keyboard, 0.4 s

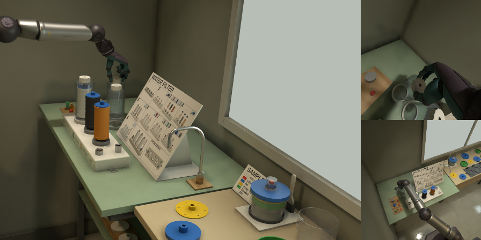R -236 555 1933, -1 100 0, 80 1 60, 34, tips 15 23 124, 24 71 125, 6 72 125, -10 40 61, -21 40 55. Base. Camera 744, 3 35 94, 100 -8 0

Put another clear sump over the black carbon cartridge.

> a9 r42 w1 i1 q1 x15 ring 0 1 -3 little -1 0 -2
